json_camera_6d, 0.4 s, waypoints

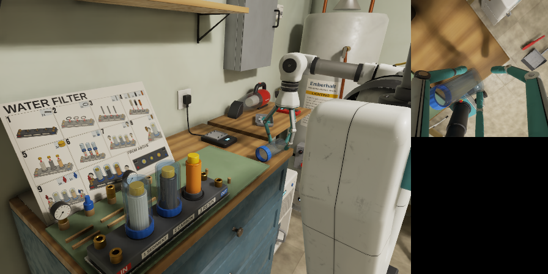R 289 24 997, -3 93 37, 95 14 -28, 59, tips 0 -36 199, 30 17 199, -32 19 200. Base. Camera 433, 2 -93 -38
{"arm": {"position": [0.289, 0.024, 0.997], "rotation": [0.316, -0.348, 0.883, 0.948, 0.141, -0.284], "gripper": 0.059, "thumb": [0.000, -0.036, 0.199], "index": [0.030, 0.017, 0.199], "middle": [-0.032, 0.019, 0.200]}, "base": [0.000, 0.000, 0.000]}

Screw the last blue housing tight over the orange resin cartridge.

{"arm": {"position": [0.278, -0.018, 0.969], "rotation": [0.316, -0.348, 0.883, 0.948, 0.140, -0.284], "gripper": 0.055, "thumb": [0.000, -0.034, 0.199], "index": [0.029, 0.017, 0.199], "middle": [-0.030, 0.016, 0.199]}, "base": [0.000, 0.000, 0.000]}
